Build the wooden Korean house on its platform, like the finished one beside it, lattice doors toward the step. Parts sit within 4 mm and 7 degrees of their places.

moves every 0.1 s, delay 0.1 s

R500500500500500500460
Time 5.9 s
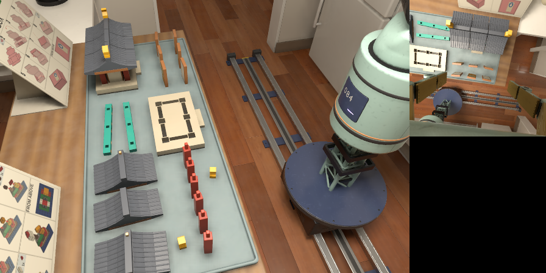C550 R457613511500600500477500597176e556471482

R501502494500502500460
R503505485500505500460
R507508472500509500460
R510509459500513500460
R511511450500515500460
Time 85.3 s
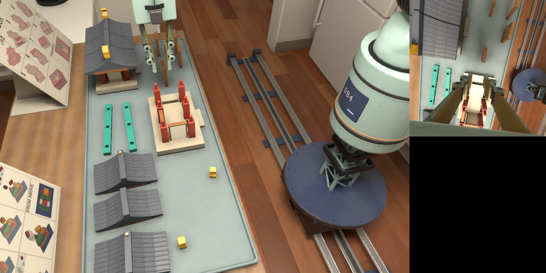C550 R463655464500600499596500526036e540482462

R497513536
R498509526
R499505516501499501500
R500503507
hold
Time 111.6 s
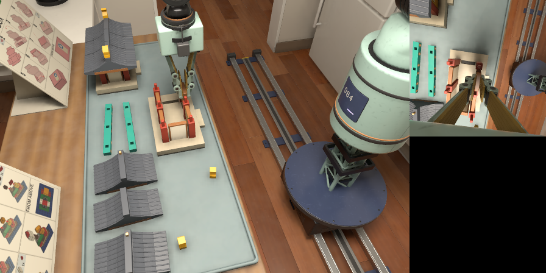C550 R482665438500600500597500523011e543479443

hold
hold
R500502499
R499504499
R499505499
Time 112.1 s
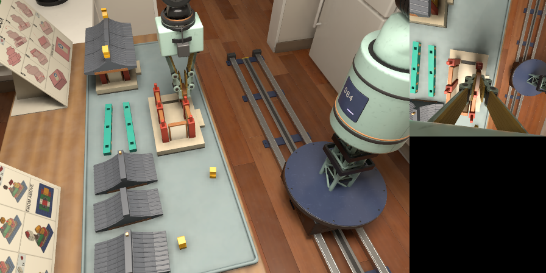C550 R482666438500600500597500523011e543480443

R500504500
R500504500
R500504500
R500505500
R500505500
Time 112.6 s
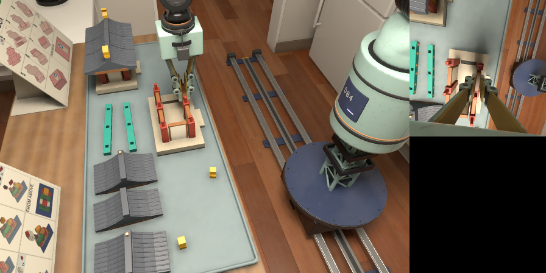C550 R482668438500600500597500523011e541481443

R500505500
R501504500
R500504500
R500504500
R500503500
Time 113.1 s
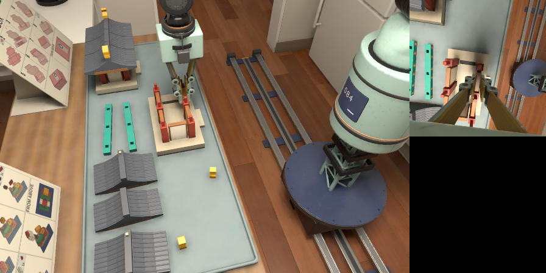C550 R482670438500600500597500523011e540482443

hold
hold
R500500500500500500521
hold
hold
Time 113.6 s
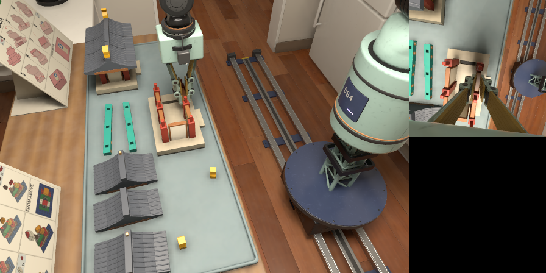C550 R482671438500600500597500523016e539483443

hold
hold
hold
R500495500
R500486500
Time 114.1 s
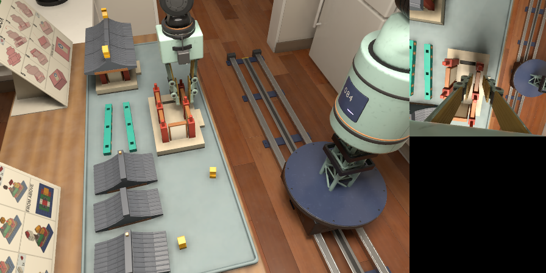C550 R482671438500600500597500523032e539483443

R500476500
R500471500
R499471505
R498473514500501500500
R496478527
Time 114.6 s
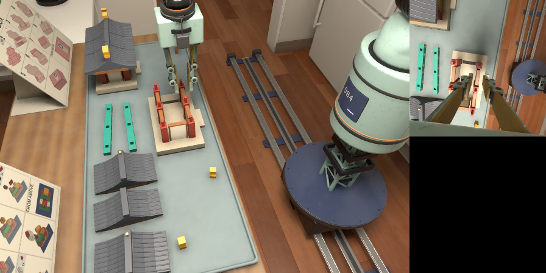C550 R482657439500600500597500523032e547475444

R495483540
R493490549500501499500
R493495552
R493499552501501500504
R493502553501501500500
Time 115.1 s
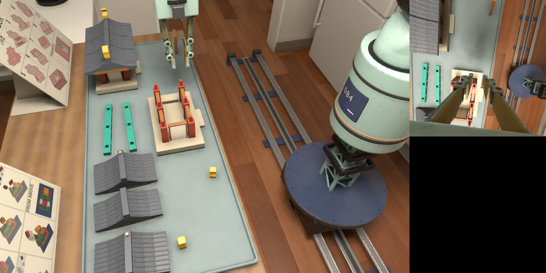C550 R479650462500600499598500521032e551472458

R493505553
R492507552502501500500
R493508551
R493509552502502501500
R493510553
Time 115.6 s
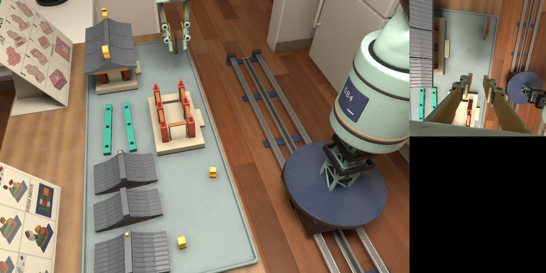C550 R475653490500600499598500520036e548476475

R493510552
R492511551502501500500
R492510552
R494509549
R494508544502501501500
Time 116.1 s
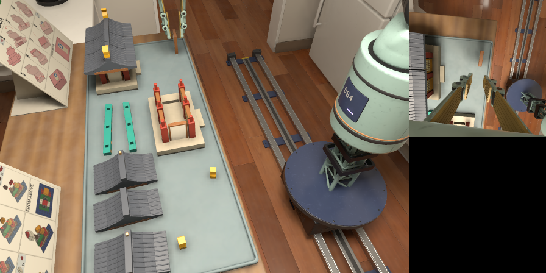C550 R471658519501600498598499518036e544484492

R495506534
R496504522
R499501512
hold
hold
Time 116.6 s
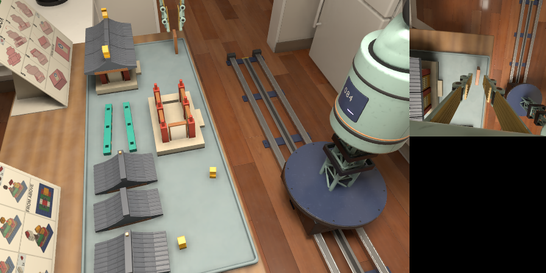C550 R469660532500600499599500517036e543489501

hold
hold
R500505499
R500510499
R500517499
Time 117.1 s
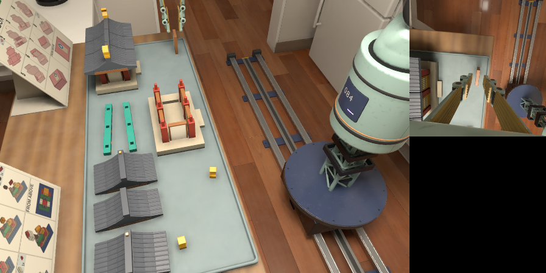C550 R469662532500600500599500517036e542489501

R501520499
R501519499
R500515500
R500510500
R500507500500500500464
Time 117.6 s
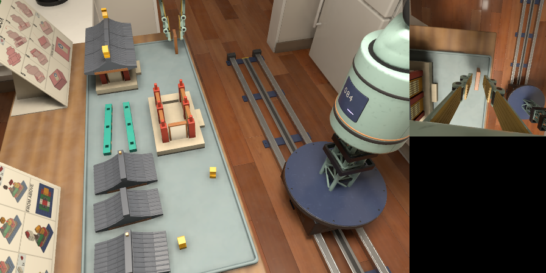C550 R469671532500600500599500517036e538494502

hold
hold
hold
hold
hold
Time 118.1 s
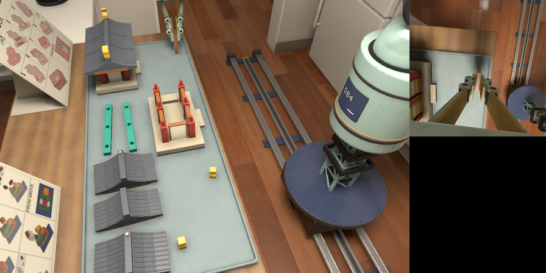C550 R469672532500600500599500517011e537495503

R500498500
R500487500
R500475498
R500470491500496500500
R500472483500490500500
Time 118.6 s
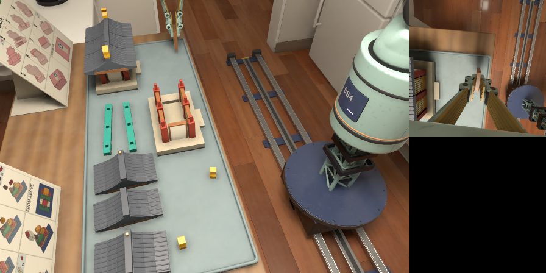C550 R469665531499600500598500517011e540492502

R500474470500483499500
R500474459500478499500
R500476453500475499500
R500476452499475499500
R500478453498475499500
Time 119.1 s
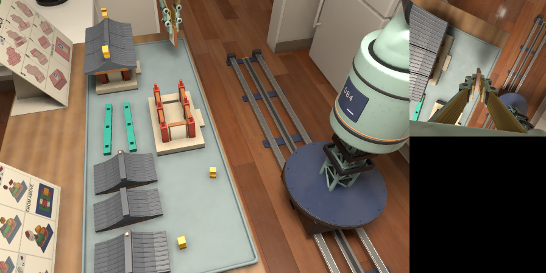C550 R469651512499600502585500552011e546481488

R500480453498474499500
R500482453499474499500
R499482452499474499500
R500485452498474499500
R500486453498475499500
